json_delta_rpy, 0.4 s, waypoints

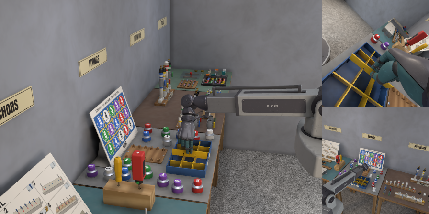R 599 -28 865, 0 1 -100, -4 100 1, 0, tips 15 41 122, 24 55 121, 7 53 123, -8 29 65, -17 31 57. Base. Camera 428 1379 1639, 20 -91 -36, -98 -21 -1

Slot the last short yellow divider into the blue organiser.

{"arm": {"position": {"x": -0.5, "y": -0.5, "z": -4.1}, "thumb": {"thumb_x": 0.0, "thumb_y": 13.0, "thumb_z": -5.0}, "index": {"index_x": -1.2, "index_y": -5.3, "index_z": -1.8}, "middle": {"middle_x": -1.1, "middle_y": -8.9, "middle_z": -4.7}, "ring": {"ring_x": -0.2, "ring_y": 0.3, "ring_z": -1.2}, "little": {"little_x": 0.5, "little_y": 0.0, "little_z": 0.7}}, "base": {"forward": 0.0, "left": -0.1, "turn_left": 0.0}}
